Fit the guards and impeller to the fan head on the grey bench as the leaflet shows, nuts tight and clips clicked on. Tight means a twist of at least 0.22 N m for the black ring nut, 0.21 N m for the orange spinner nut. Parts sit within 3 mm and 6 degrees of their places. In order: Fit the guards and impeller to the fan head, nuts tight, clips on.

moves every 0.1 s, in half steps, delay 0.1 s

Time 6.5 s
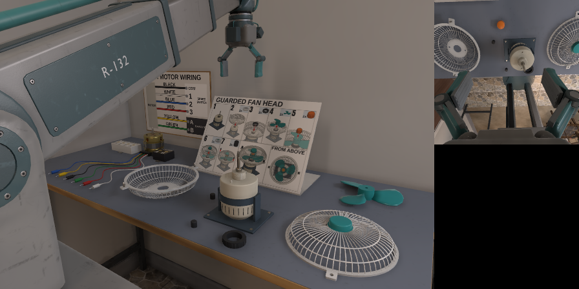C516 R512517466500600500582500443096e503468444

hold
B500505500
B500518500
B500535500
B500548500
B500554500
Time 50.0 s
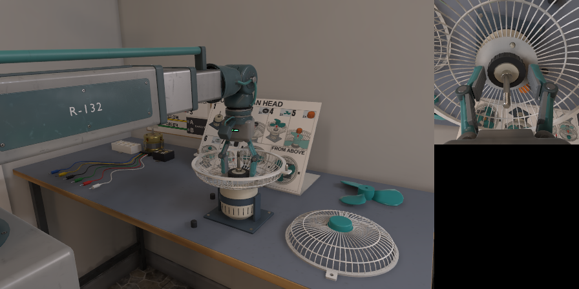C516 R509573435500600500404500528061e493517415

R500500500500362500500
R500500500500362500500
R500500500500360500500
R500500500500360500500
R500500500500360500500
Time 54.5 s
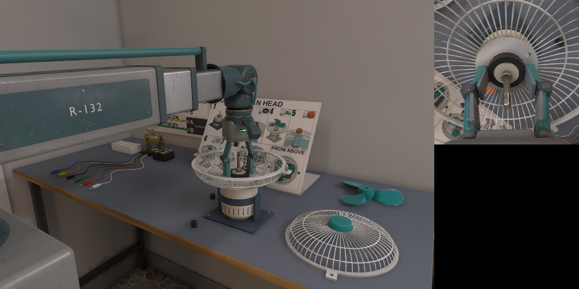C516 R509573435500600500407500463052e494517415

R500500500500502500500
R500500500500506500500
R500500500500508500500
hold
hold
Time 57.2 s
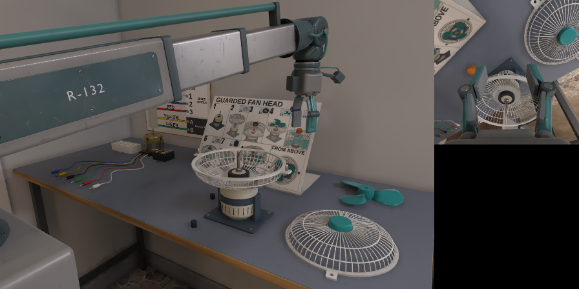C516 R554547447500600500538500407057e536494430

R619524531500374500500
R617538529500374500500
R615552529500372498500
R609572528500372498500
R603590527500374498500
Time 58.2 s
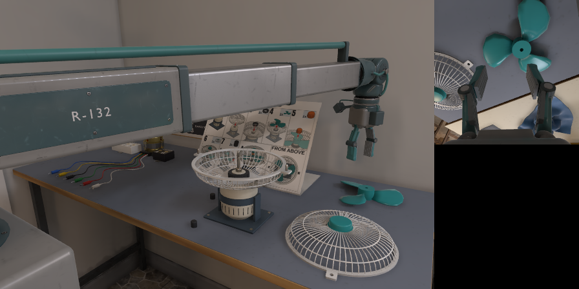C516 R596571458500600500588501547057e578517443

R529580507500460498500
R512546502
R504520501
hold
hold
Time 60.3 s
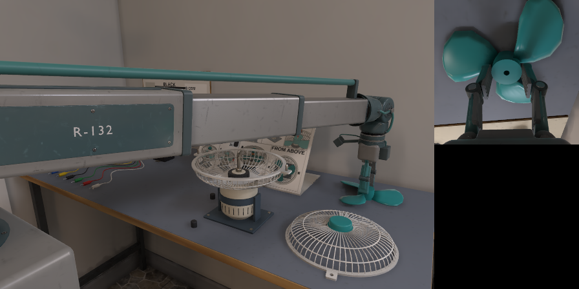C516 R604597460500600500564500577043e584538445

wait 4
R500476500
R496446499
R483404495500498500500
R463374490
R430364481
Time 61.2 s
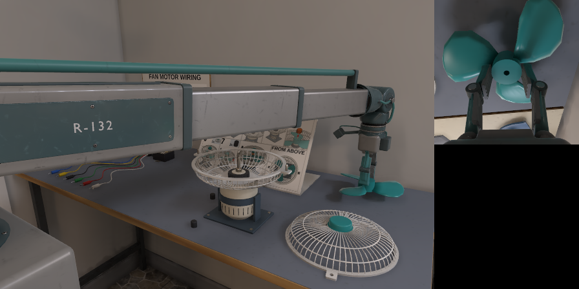C516 R603588460500600500564500577043e584532444

R403368474500498500500
R374388467
R356408463500496502500
R345424459
R341434458500496502500
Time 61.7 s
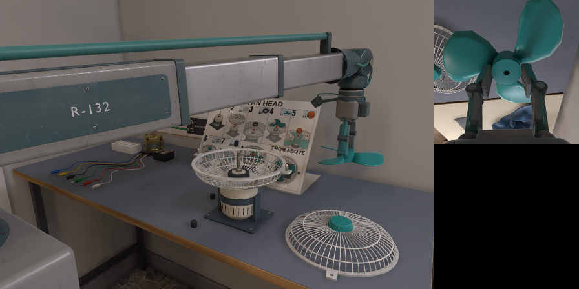C516 R581564454500600500563499578043e565510439

R337442456
R335446455500496500500
R333452455
R333454455
R333456455500498502500
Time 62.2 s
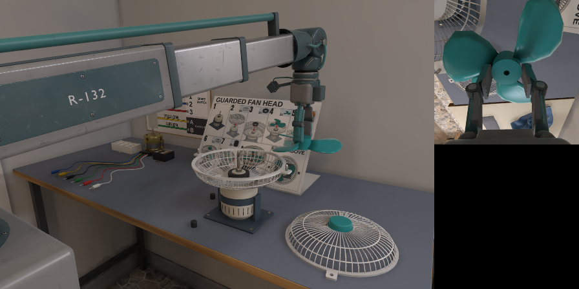C516 R548552445501600501561499579043e533499428

R335460457
R339470458500498502500
R351486460
R387508470
R426524480500498502500
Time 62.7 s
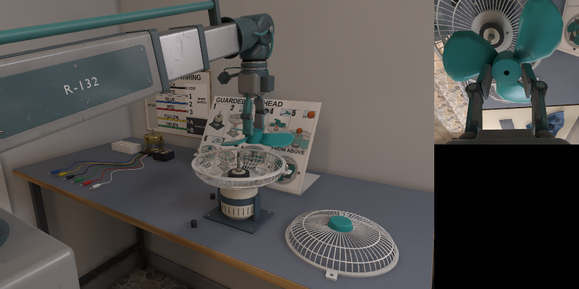C516 R516546436500600501560499580043e502494418

R465524490
hold
R496504499500500500500
R500500500
hold
hold
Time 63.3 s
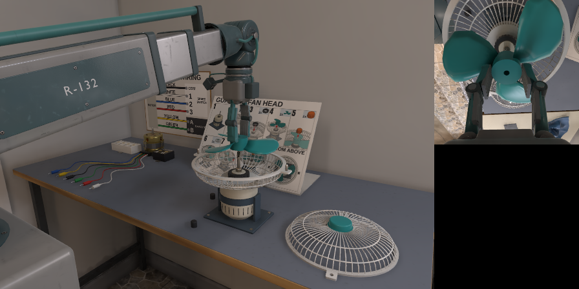C516 R509549435500600500559500581043e494497415

R500500500
R500502502
R498504502
R498508502
R500512500
R500514500
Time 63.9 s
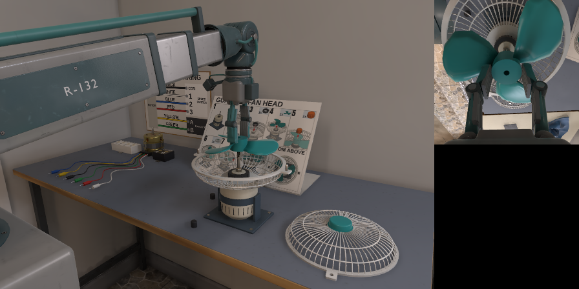C516 R509550435500600500559500580043e494497415

R500514500502500498500
R498514498505500497500
R498514498
R499514496507500497500
R498514498505500497500
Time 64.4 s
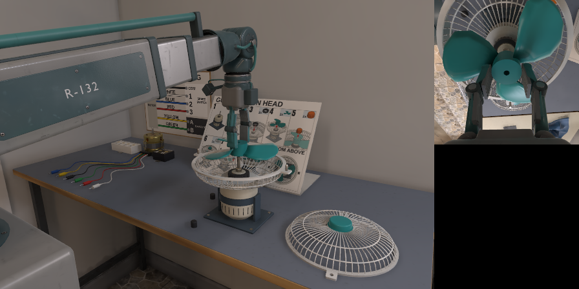C516 R509553435501600502559498580043e493500414

R498514498
R500514500500500500500
R502514500495500503500
R502514502493500505500
R502514502
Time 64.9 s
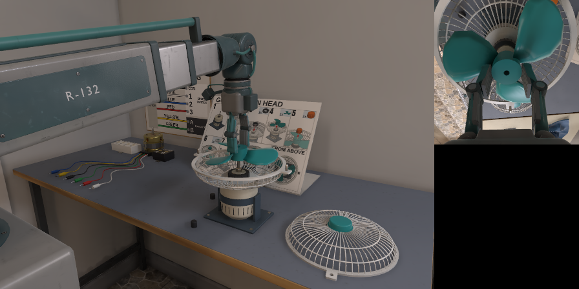C516 R509556435501600503559497580043e492502413

R502514502495500503500
R500514500
R500514500
R500514500
R500514500
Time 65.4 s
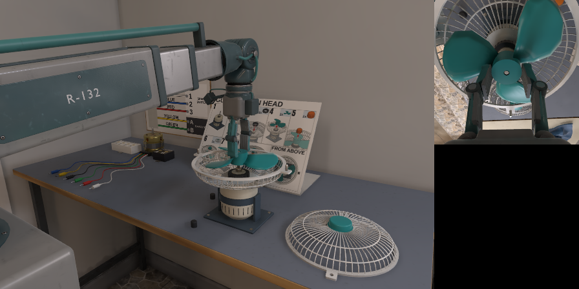C516 R509559435499600500559500581043e494505415

R500512500
R500512500
R500512500
R500512500
R500510500
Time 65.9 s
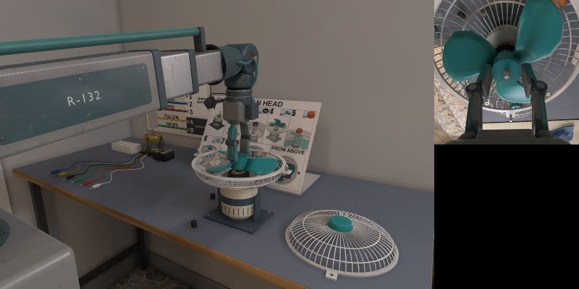C516 R509562435499600500559500581043e494507415

hold
hold
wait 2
R500502500500500500511
R500500500
hold
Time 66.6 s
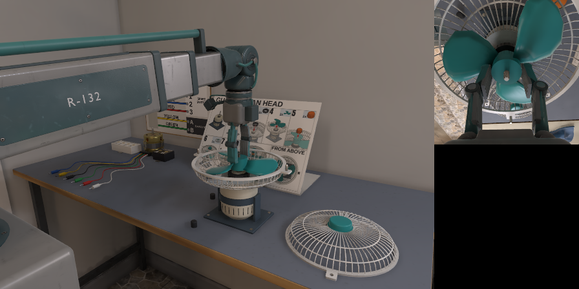C516 R509563435500600501559500581047e494508415

hold
hold
hold
R499476504
R496456514500506500494
R484448546505526505500
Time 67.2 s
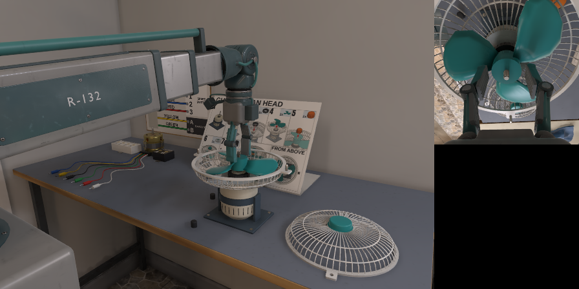C516 R509561435499600501559500580054e494507415

R470460584511554510500
R458486621518584515500
R453510642524606516500
R452526646530620515500
R455534643533626509500
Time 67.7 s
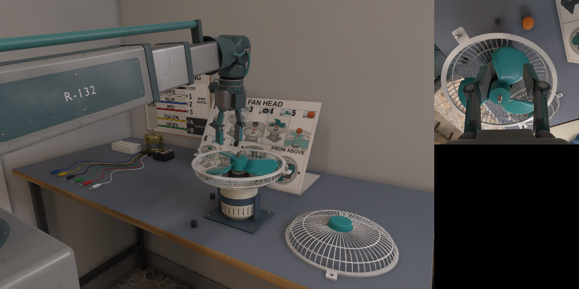C516 R503556451495599509585499552048e492502426

R458538635536628504500
R459538631537628498500
R462540622536624492500
R465542614534620487500
R473554593529612482500
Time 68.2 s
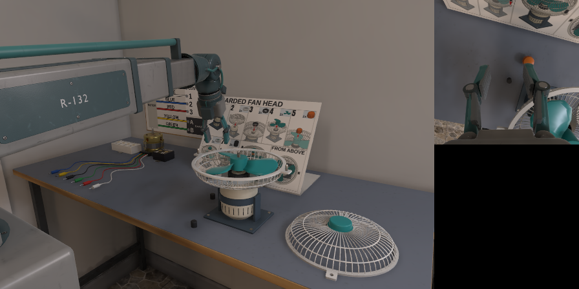C516 R494564481515594531591499459048e477511439

R481570566526608480500
R498584510520608475500
R518590454519612473500
R537592411513612470500
R550592393509604471500
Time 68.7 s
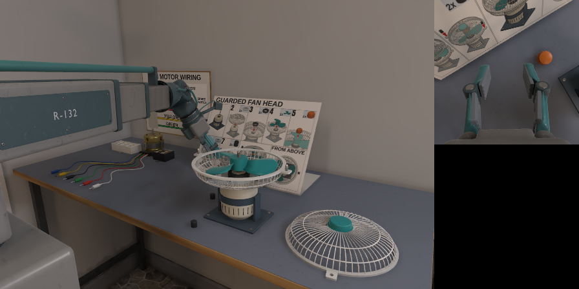C516 R492577489547585522544498410048e458527452

R549580411506580477500
R544564438502550486500
R530540466501526494500
R517522484
hold
